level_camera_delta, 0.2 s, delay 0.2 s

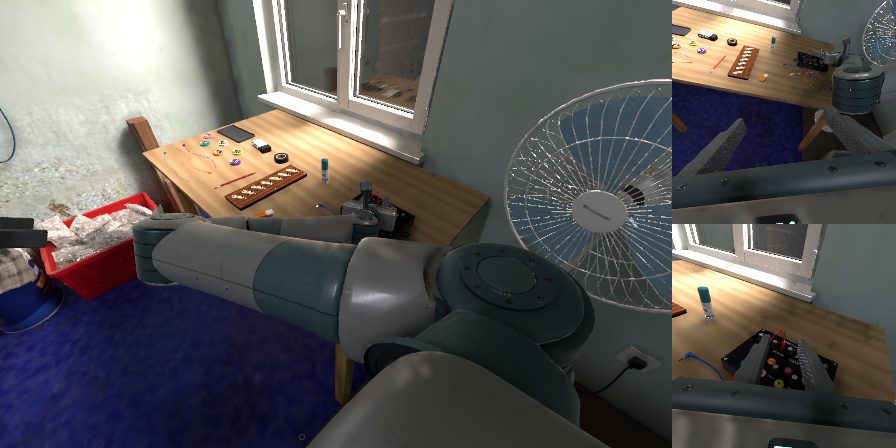R 121 489 647, 26 35 90, 96 1 -28, 45. L -470 291 302, 59 57 57, 80 -30 -53, 128. Camera 585, 0 67 74, 100 0 0

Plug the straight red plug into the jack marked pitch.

R491465473469506509499 L500500500500500500500
